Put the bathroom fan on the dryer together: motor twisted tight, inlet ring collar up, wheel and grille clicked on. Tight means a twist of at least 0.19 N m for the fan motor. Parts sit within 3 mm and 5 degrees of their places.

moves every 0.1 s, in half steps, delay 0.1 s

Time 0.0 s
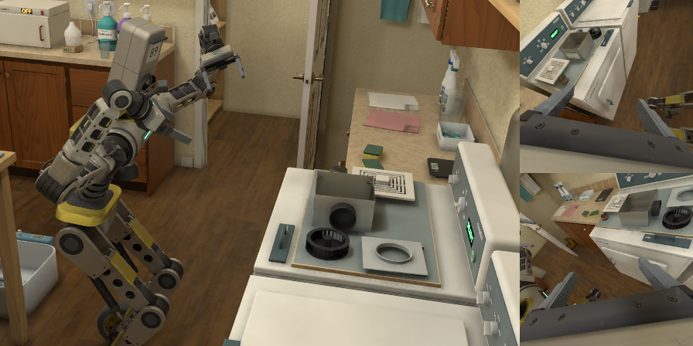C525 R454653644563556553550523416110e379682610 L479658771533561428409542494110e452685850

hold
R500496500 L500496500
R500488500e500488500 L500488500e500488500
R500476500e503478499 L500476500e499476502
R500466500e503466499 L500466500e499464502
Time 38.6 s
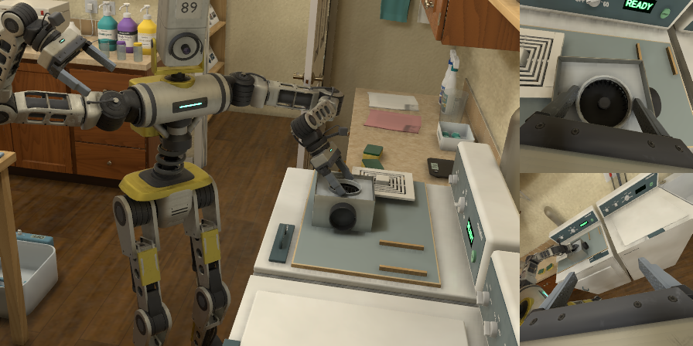C525 R415608596582556490472523407110e340637628 L574699663563574477465500406097e564661743

L500500500500500500513
hold
hold
hold
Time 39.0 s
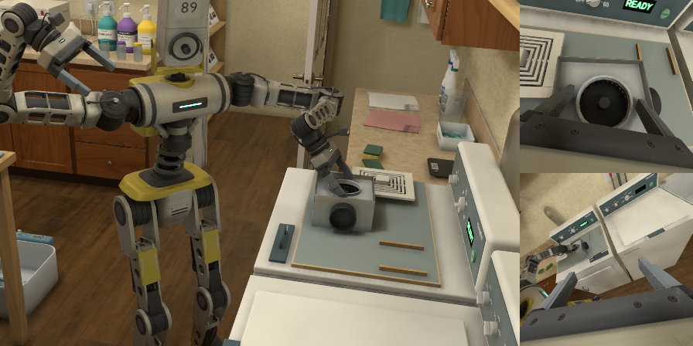C525 R415608596582556490472523407110e340637628 L574699663563574477465500406110e564661743

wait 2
L500488500
L501478503500500500496
L510474515500498500500
L520476531500496500491
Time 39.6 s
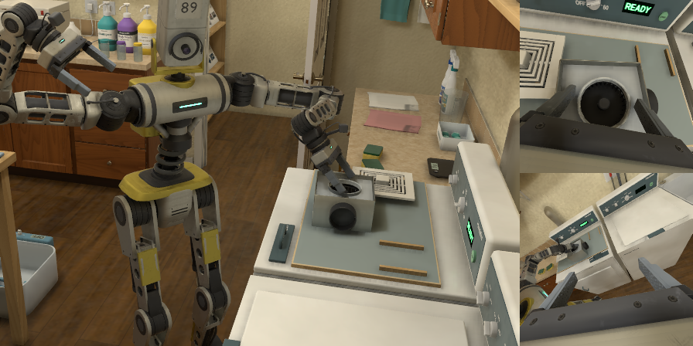C525 R415608596582556490473523407110e340637628 L574695664563574477466500406106e564660744

L535482553500494500500
L549488569501492503490
L559492581501492503500
L560494587501492503491
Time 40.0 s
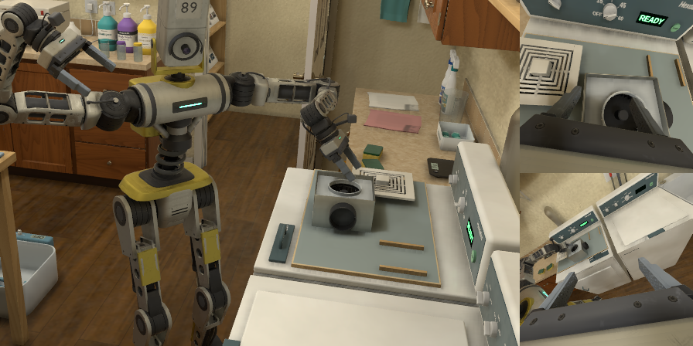C525 R415608596582556490473523407110e340637628 L584692678563575481471500404087e561656759

L560498588502490501500
L562504587500490500494
L561516585499490502500
L558524583501490503497
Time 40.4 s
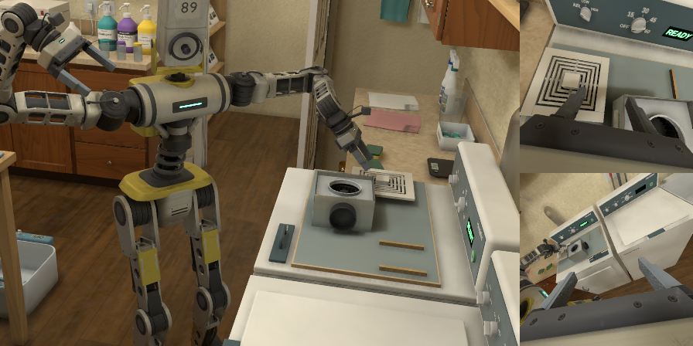C525 R415608596582556490473523407110e340637628 L597693696563576485478499403072e552650776

L552530577502490501500
L546530567500492500500
L534524547500494500500
L521516529
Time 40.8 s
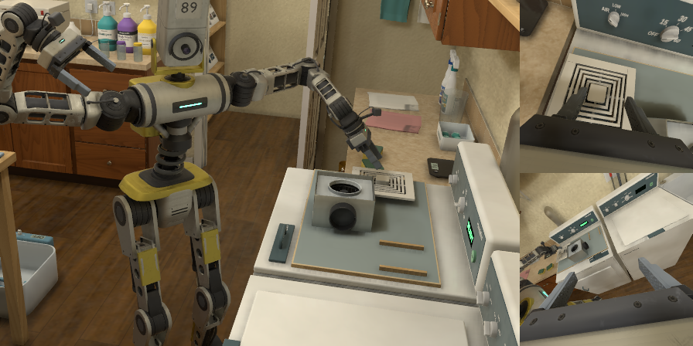C525 R415608596582556490473523407110e340637628 L606699711564576489483500401069e546647783

L509508514
hold
hold
hold
L505506498
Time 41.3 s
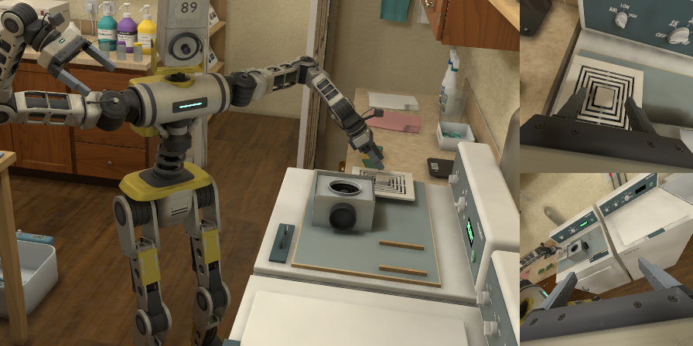C525 R415608596582556490473523407110e340637628 L608700712564576489484500401069e546646784

L511516497
L518532496
L522542493
L515546497
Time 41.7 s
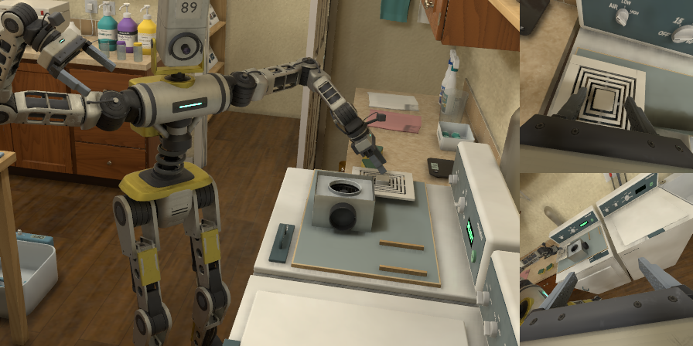C525 R415608596582556490472523407110e340637628 L611706712564576489484500401069e548648782

L506540497
L500532500
L500522500
L500512500
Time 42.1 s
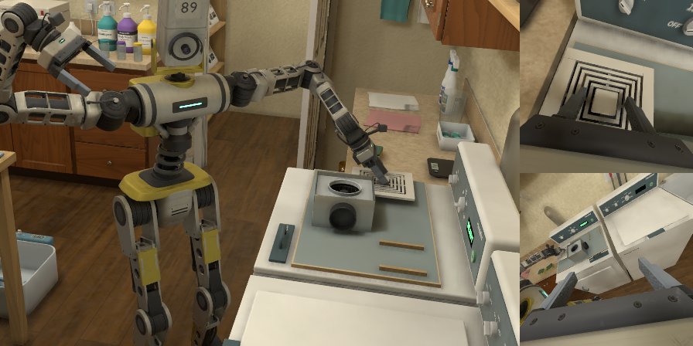C525 R415608596582556490472523407110e340637628 L612713711564576489484500401069e549649780

hold
hold
L500500500502500501461
hold
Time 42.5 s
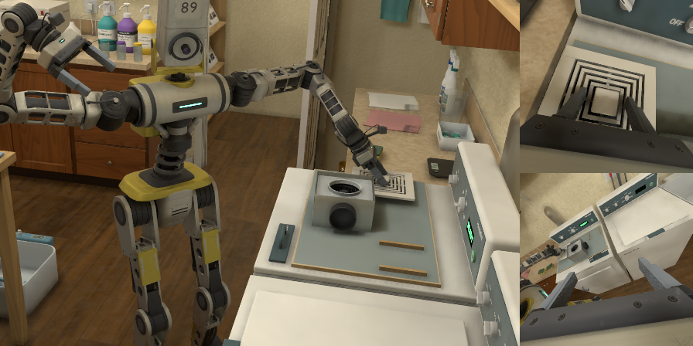C525 R415608596582556490472523407110e340637628 L612714711564577490484500401054e549649780

hold
hold
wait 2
L500486500
L500468500
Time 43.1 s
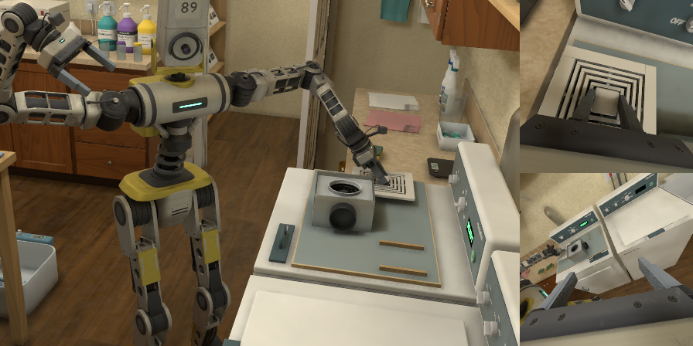C525 R415608596582556490472523407110e340637628 L612713711563577490484501401041e549649780

L500438500
L498416499500498500500
L493410492
L485420481
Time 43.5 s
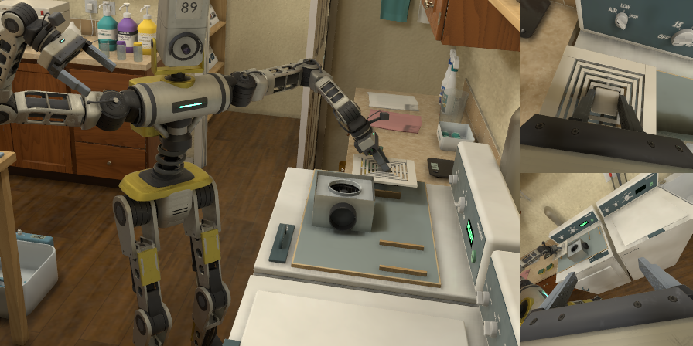C525 R415608596582556490472523407110e340637628 L611698711563577490485500401041e548648782

L469444461
L452466441500498500500
L440484425
L434494415500498500500
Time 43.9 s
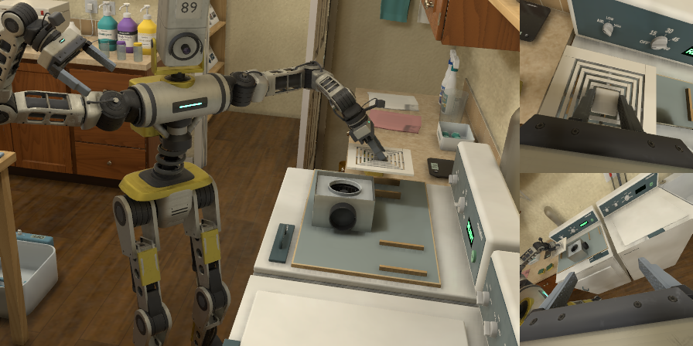C525 R415608596582556490472523407110e340637628 L602689699563577491485501401041e553651775

L431498413e545522420
L431496413498498499500e540518412
L431494413e536514403
L431498413
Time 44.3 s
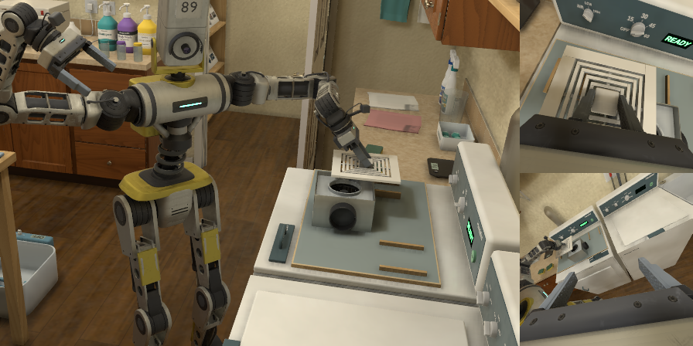C525 R415608596582556490472523407110e340637628 L587688681564577492487500401041e562655756

L435498418500498500500
L441498428
L456498447
L472498467e502496458
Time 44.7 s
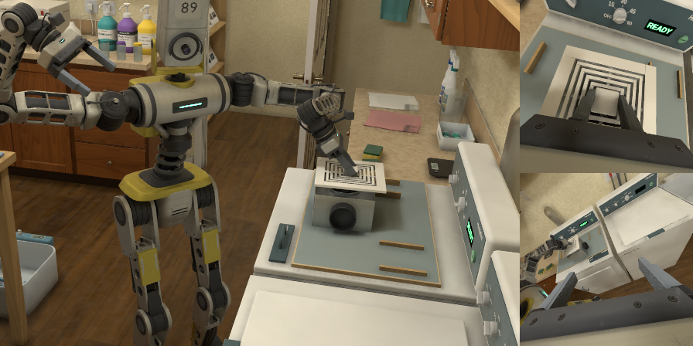C525 R415608596582556490472523407110e340637628 L575688665564577493488500401041e565658736

L488500484e500492482
Le499494493
hold
hold
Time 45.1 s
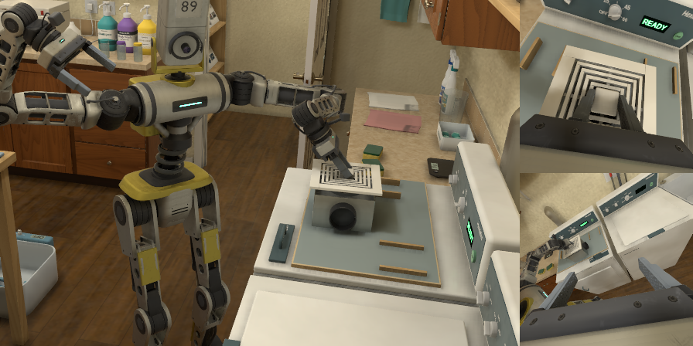C525 R415608596582556490473523407110e340638627 L574688663564577492488500401041e565657734

L500506500
L500514500502500501500
L500522500
L500524500
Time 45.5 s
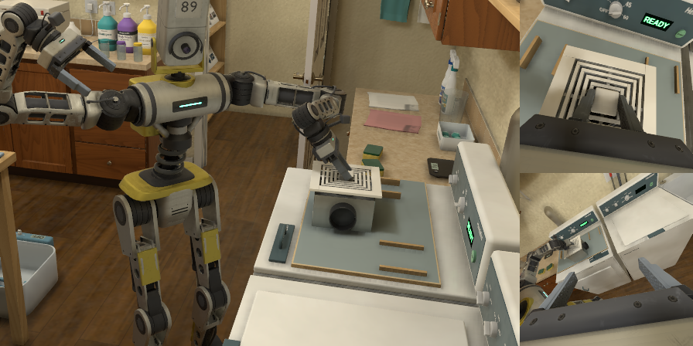C525 R415608596582556490473523407110e340637628 L574691663563577493488501401041e565658734

L500520500
L499516502
hold
hold
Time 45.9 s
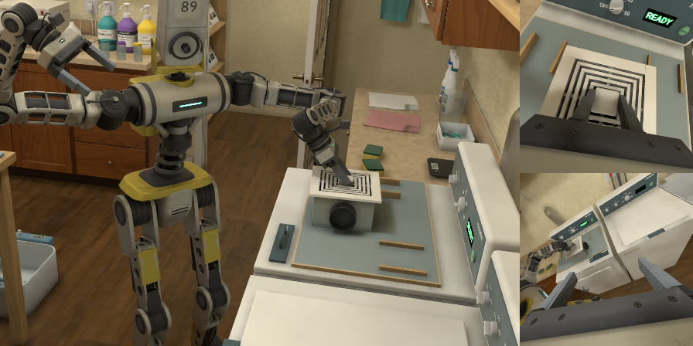C525 R415608596582556490472523407110e340637628 L574694663564577493488501401041e565659734

hold
L500512500
L500518500503500504500
L499528502502500505500
L499536502502500508500
L499542502
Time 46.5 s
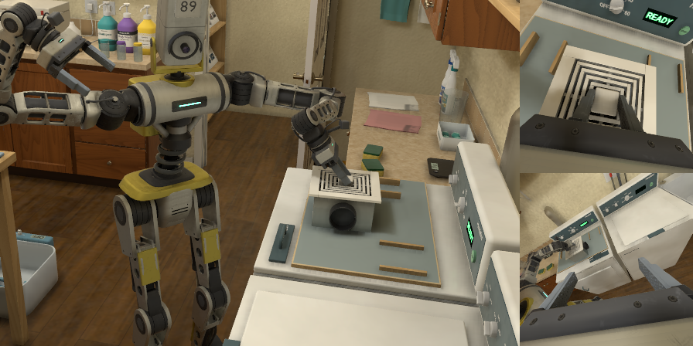C525 R415608596582556490473523407110e340638627 L574694663564577493488500401041e565660734

L497544501
hold
hold
L499534502502500508500
L499522502502500505500
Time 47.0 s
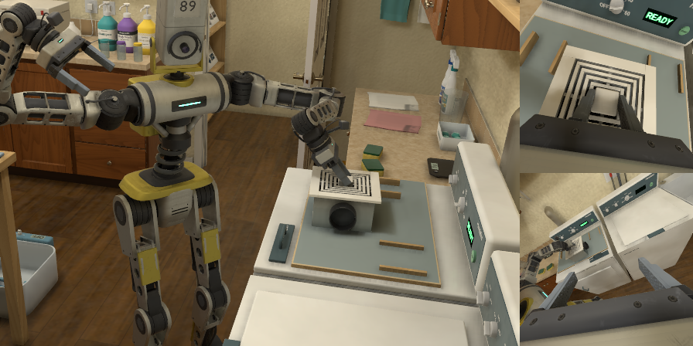C525 R414608597582556490473523407110e340638627 L574694663564576493488500401041e565660734

L499510502503500504500
L499498502502500501500
L499496502
L500494500
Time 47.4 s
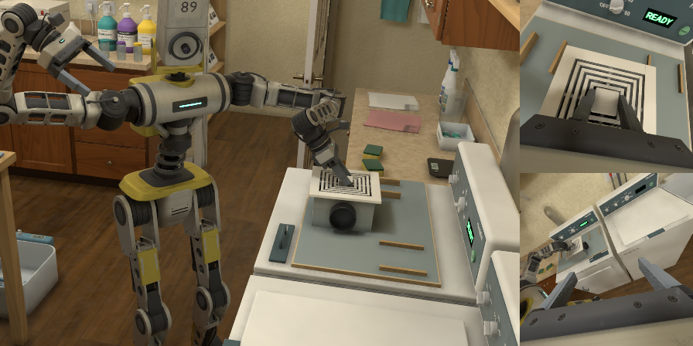C525 R415608596582556490472523407110e340637628 L574694663564576493488500401041e565660734

hold
hold
hold
L499494502502500501521
hold
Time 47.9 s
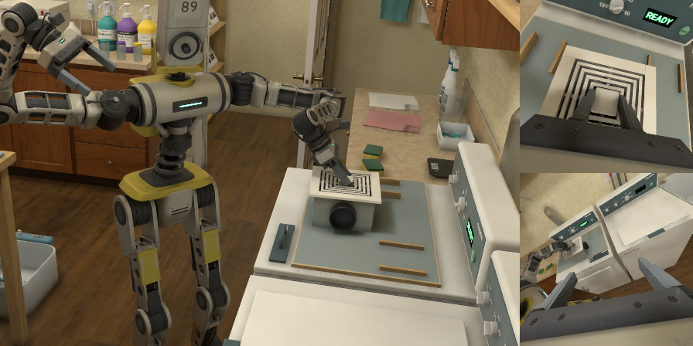C525 R415608596582556490472523407110e340637628 L574693663564576493488500401056e565659734

hold
hold
hold
hold
hold
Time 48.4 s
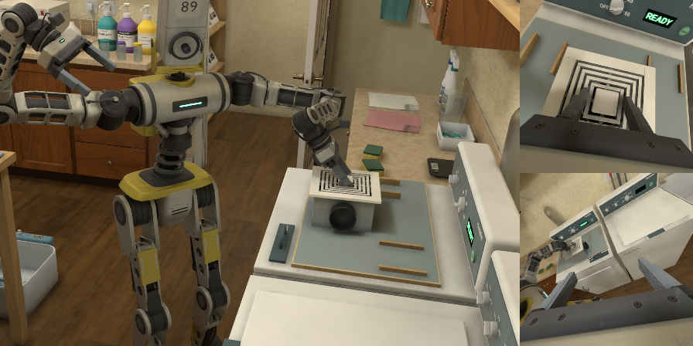C525 R415608596582556490473523407110e340637628 L574693663564577493488501401062e565659734

hold
L500490500
L497476501500500500509
L488458510e504466505
L478446520500500500528e504448509
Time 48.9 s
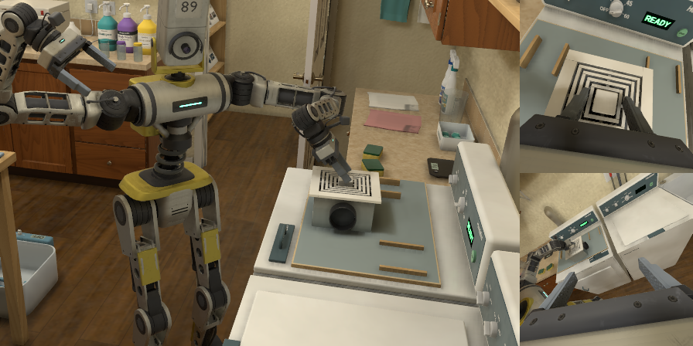C525 R415608596582556490472523407110e340637628 L573688664564577493488501401071e565656734

L463436535e500440516
L453434545500500500515e498438521
L451436544e496442520
L456444540500500500505e493446517
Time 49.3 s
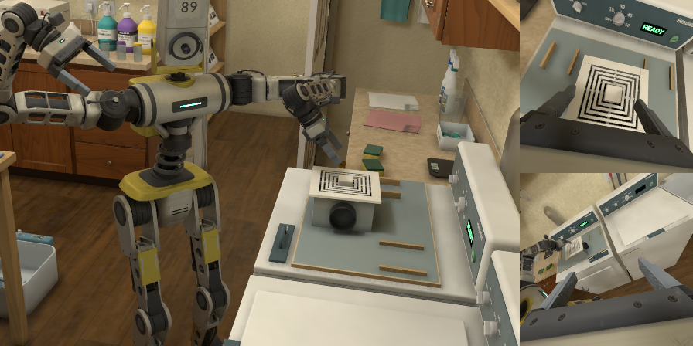C525 R415608596582556490472523407110e340637628 L564674672564577492487501401105e565643738

L469460529e493458512
L482474517502498501500e494468506
L491488509
hold
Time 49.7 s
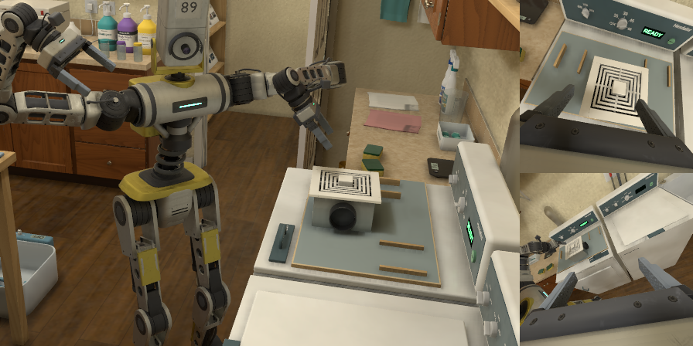C525 R415608596582556490472523407110e340637628 L559668677564577493488501401110e564637740

hold
hold
hold
hold
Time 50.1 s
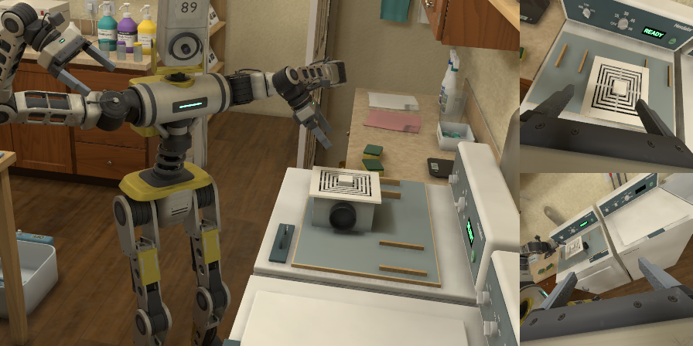C525 R415608596582556490472523407110e340637628 L559668677564577493488501401110e564637739

hold
hold
hold
hold
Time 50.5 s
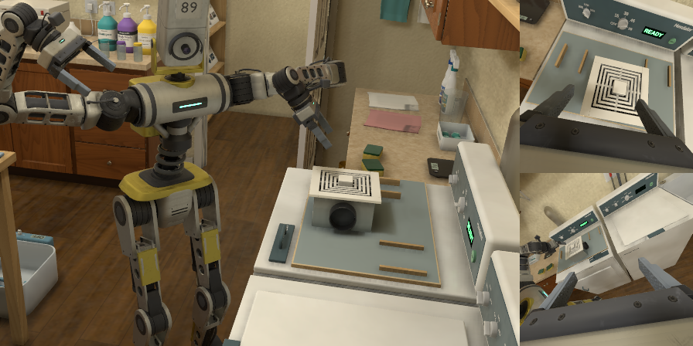C525 R415608596582556490472523407110e340637628 L559668677564577493488501401110e564637739

done
